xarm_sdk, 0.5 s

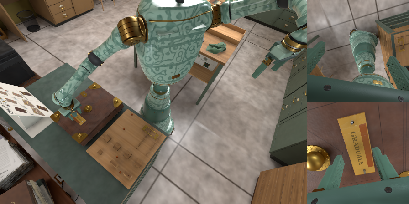R 48 -647 110, -1 -1 -100, 49 -87 0, 52. L 445 194 598, 0 0 -100, 0 -100 0, 110. Base. Camera 638 -447 1008, -46 29 -84, 41 91 8
right.set_servo_cartesian([47.8, -647.2, 109.8, 179.9, 0.7, 29.3])
right.set_gripper_position(402)
left.set_servo_cartesian([444.6, 193.5, 598.5, 179.8, -0.3, 0.0])
left.set_gripper_position(850)
base.move(0.0, 0.0, 0.0)

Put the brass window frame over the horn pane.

right.set_servo_cartesian([104.3, -550.2, 160.5, 180.2, 2.4, 29.3])
right.set_gripper_position(464)
left.set_servo_cartesian([444.3, 194.1, 598.5, 179.7, -0.4, 0.0])
